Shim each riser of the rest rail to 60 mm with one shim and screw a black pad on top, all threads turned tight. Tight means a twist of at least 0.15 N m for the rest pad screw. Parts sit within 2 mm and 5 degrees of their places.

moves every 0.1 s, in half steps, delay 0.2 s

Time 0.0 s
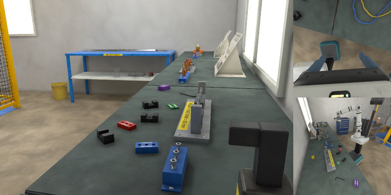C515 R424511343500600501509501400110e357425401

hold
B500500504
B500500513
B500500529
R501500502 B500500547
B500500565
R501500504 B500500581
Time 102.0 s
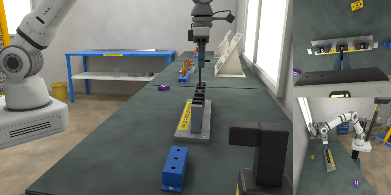C515 R546533465500600500474500404005e457447469

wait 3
R500508500501500502500
R502516501503498503500
R504520499
R502516499
R500512500
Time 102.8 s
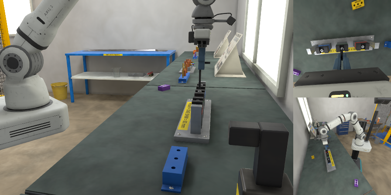C515 R546535465498600501475501403005e458448469

R500510500
hold
R500502500
hold
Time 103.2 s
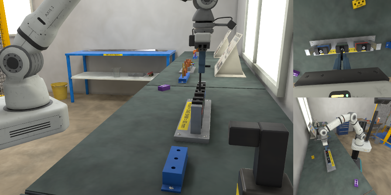C515 R546537465498600501475501403005e459449469

hold
R500502500500500500510
R500502500500500500509
hold
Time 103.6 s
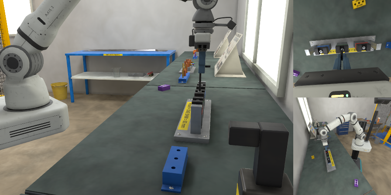C515 R546537465498600501475501403005e459449469

hold
R490496503
R477492506499500498500
R461488511
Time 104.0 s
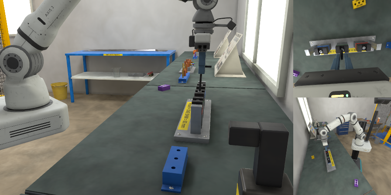C515 R546538465498600501475501403014e459449469

R454484513498498499500
R468488519498498499486
R498494530
R533500530500502500500
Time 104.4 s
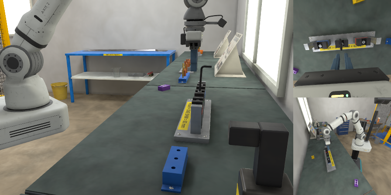C515 R539536467499600500475500403014e453444470

R560500521
R565500496
R555500468
R530500444502502499500
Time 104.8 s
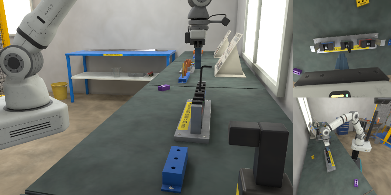C515 R546535472500600500475500403000e456446472

R500500434
R467500443500502500500
R444500464
R435500499
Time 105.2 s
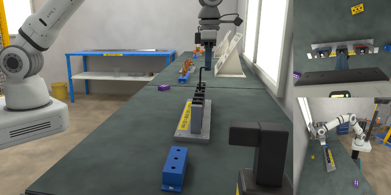C515 R551535461500600501474501404000e462451468

R443500533500502500500
R466500555
R497500565500502500500
R530500556500502500500
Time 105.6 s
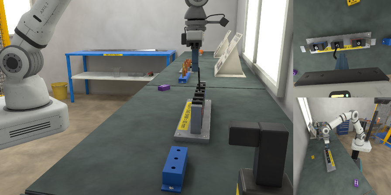C515 R539535463500600501473500404000e453444467

R556502536
R563500503500502500500
R558500471500502500500
R535500447
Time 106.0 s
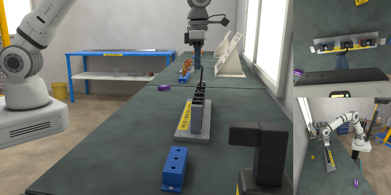C515 R546536472500600500472500404000e456446472

R504500434500502500500
R471500442
R444498462
R434500496500502500500
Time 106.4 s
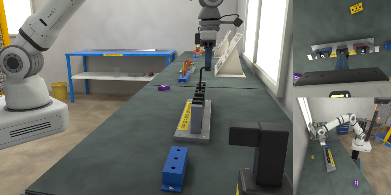C515 R551536462499600500470500405000e462451468

R440500529
R465502553500502500500
R496500566
R526500557
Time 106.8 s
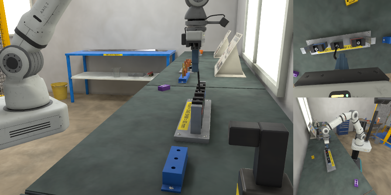C515 R539536463500600500469500405000e453444467

R553500539500502500500
R564502505
R561502473
R537500446500502500500
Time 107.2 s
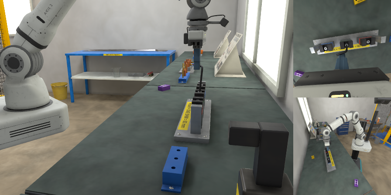C515 R544536472500600500468500405000e456446472

R507500436
R473500441500502500500
R447500461
R435500491500502500500
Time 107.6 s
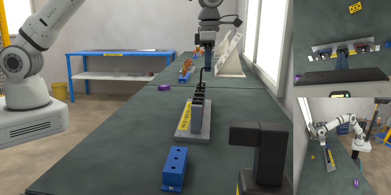C515 R551536462500600500467500406000e462451468

R439498526
R461500553500502500500
R492500567
R525502559
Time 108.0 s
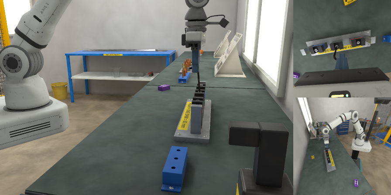C515 R539536462500600500466500406000e454444467

R553500541
R562500507500502500500
R559500475
R537500448500502500500
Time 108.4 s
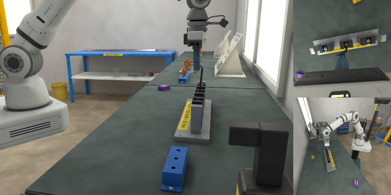C515 R545536472499600500465500406000e456446472

R511500435502502499500
R477502440
R449500458499502498500
R437500489
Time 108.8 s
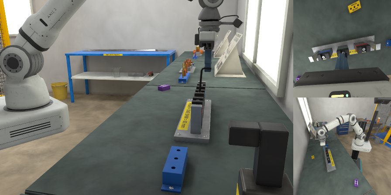C515 R551536462499600501464500407000e462452468

R438498524
R460500551501502502500
R489500565
R521502561501502502500
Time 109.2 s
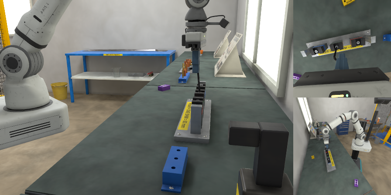C515 R541536461500600500463500407000e454444467

R549502542500502500500
R562500514
R560500485
R547500466
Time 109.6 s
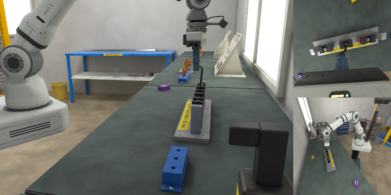C515 R545537472500600500461500408000e456446472

R527500457
R510500460
R499498465
R496498472
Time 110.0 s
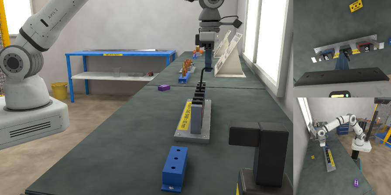C515 R553537466499600501461500408000e463452469

R497498474
R498498478498502499500
hold
hold
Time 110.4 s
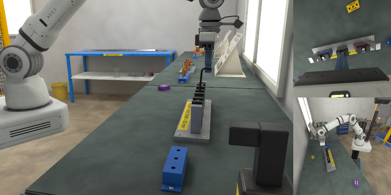C515 R551537463499600501461501408000e463452467

hold
R503496497
R506494507498498499500
R508490514
R504484515498498501500
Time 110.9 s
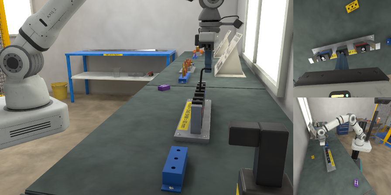C515 R551537463499600501460501408000e462452467

R501472512
R497464503501500502526
R489470497503506503500
R480486495504512507500
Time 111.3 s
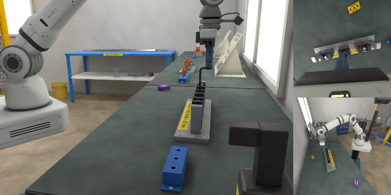C515 R553534465499600500461500408000e463452469

R478500494505516509500
R478504494503514510500
R486504494502510506500
R493502498501504504500
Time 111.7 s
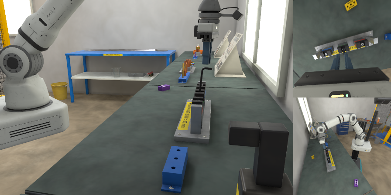C515 R550530465495600503455500411019e461451468

hold
hold
hold
R499514502500490500500
